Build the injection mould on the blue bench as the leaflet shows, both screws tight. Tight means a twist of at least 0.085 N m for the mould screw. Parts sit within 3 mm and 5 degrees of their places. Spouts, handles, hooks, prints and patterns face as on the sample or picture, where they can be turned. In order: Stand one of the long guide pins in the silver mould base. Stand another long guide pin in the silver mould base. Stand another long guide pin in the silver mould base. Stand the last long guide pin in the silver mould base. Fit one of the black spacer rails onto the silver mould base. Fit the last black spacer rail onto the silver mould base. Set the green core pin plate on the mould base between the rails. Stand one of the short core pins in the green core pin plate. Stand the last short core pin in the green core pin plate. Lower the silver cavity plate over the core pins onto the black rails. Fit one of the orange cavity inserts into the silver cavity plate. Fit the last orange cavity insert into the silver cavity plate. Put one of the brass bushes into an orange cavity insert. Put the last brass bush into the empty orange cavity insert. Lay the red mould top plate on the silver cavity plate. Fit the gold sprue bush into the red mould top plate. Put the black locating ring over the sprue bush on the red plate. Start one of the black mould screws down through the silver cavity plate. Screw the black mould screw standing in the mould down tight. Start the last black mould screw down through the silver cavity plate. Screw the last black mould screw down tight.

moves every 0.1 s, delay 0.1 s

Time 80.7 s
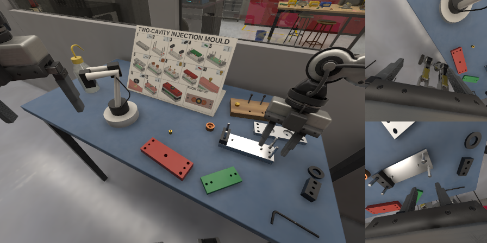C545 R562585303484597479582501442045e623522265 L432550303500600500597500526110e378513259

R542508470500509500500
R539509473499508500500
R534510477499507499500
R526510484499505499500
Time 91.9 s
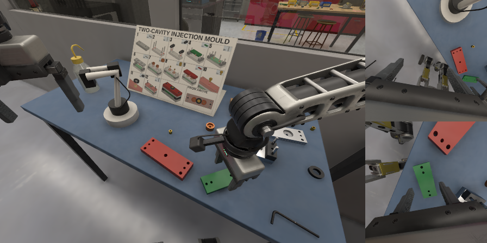C545 R527595292500600500471500596065e597521296 L432550303500600500597500526110e378513259

R499501500500499500500
hold
hold
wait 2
R501506500
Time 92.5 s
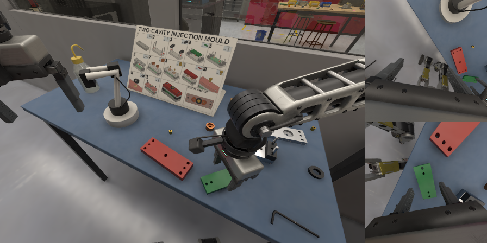C545 R527595292500600500469500595065e597521296 L432550303500600500597500526110e378513259

R501513500
R501517500
R500518500
R500515500
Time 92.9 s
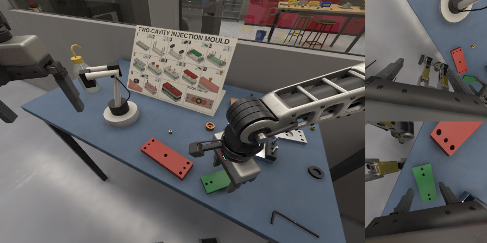C545 R527599292500600500469500595065e596524297 L432550303500600500597500526110e378513259

R500511500e497503502
hold
hold
R500500500
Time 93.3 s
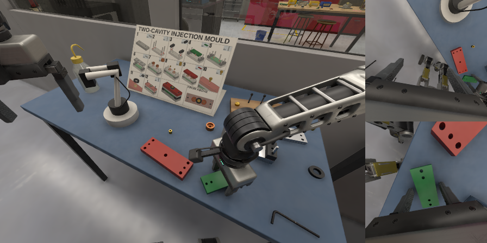C545 R527604292500600500469500595065e595525298 L432550303500600500597500526110e378513259

hold
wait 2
R500500500500500500460
R500500500500500500460
R500500500500500500460
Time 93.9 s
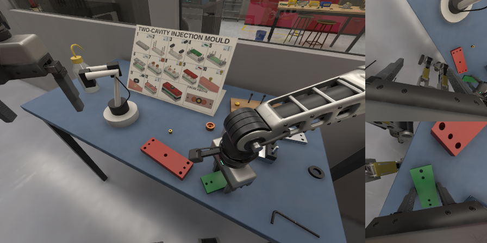C545 R527604292500600500469500595045e595525298 L432550303500600500597500526110e378513259

R500500500500500500490
R500496500500500500490
R500489500500500500490
R501479501500501500500
R504469504500504500500
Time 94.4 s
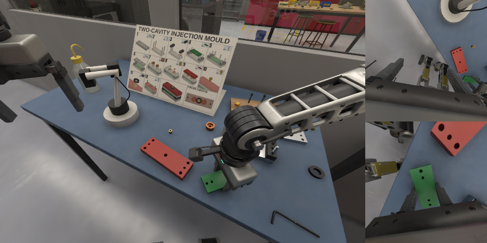C545 R527602292500600500469500595045e596524297 L432550303500600500597500526110e378513259

R509467508500509500500
R515473511500515500500
R518479513500518500500
R518482514500519500500
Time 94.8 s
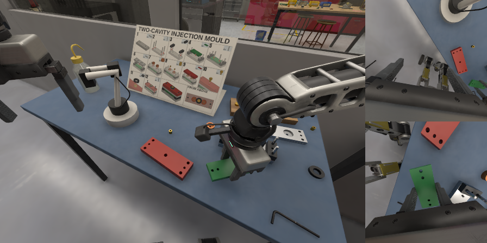C545 R531590295500600500482500598045e602519292 L432550303500600500597500526110e378513259

R518484515500519500500
R518484515500519500500e514494484
R518484515500519500500e512494485
R519484514500519500500e511495485
